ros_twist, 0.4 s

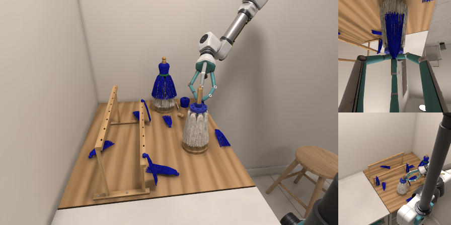R 395 -418 213, 50 68 -54, -53 73 43, 7, tips 0 -13 198, 8 4 198, -7 3 198. Base. Camera 761 143 518, -34 -80 -49, -92 38 1

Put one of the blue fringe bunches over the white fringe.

twist: {linear: {x: -0.001, y: -0.001, z: -0.014}, angular: {x: 0.00, y: 0.00, z: 0.00}}
gripper: {position: 0.000}
thumb: {thumb_x: 0.000, thumb_y: 0.000, thumb_z: 0.000}
index: {index_x: 0.000, index_y: -0.004, index_z: -0.003}
middle: {middle_x: 0.000, middle_y: 0.000, middle_z: 0.000}
cmd_vel: {linear: {x: 0.000, y: 0.000}, angular: {z: 0.000}}
